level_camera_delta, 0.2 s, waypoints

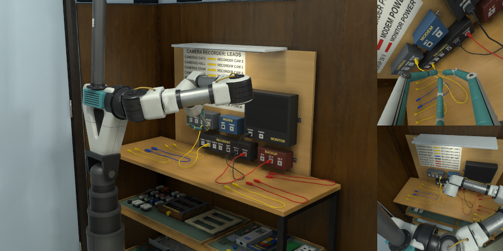R 63 525 2217, 28 71 65, -27 71 -65, 14, tips 0 -14 200, 12 7 200, -11 7 200. Base. Camera 717, 0 23 97, 100 1 0

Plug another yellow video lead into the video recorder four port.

R524515444500476501499t500501500i500500500m500500500 B500500500
